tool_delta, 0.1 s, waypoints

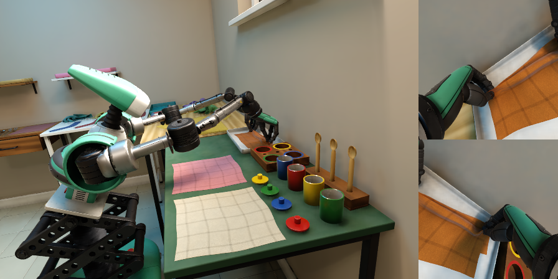R 223 376 1051, -1 100 1, 99 0 16, 0, tips 15 45 124, 22 52 126, 4 52 126, -13 47 121, -28 49 109. L 186 383 1245, 0 100 0, -99 0 -16, 0, tips 16 -38 124, 22 -52 125, 3 -53 126, -12 -48 122, -28 -49 110. Base. Camera 1189, -4 31 95, 99 11 0

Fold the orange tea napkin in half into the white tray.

R498508497500499501500t506539475i497475488m501487493r500500500l500501500 L501497498502500501500t501485494i498510496m501504497r500500500l500500500 B500500500
